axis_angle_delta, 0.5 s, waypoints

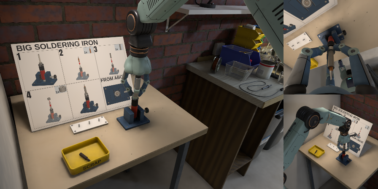R 551 61 124, 0 0 -100, -76 -65 0, 16, tips 0 -16 146, 15 8 147, -15 5 146. Base. Camera -31 351 491, 76 -42 -49, -43 -90 9

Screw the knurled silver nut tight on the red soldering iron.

position: -0.1 -0.1 -0.1; rotation: 0.00 0.00 1.00 29.3; gripper: 2.6; thumb: 0.0 -0.4 0.0; index: 0.4 0.2 0.0; middle: -0.4 0.3 0.0
base: 0.0 0.0 0.0
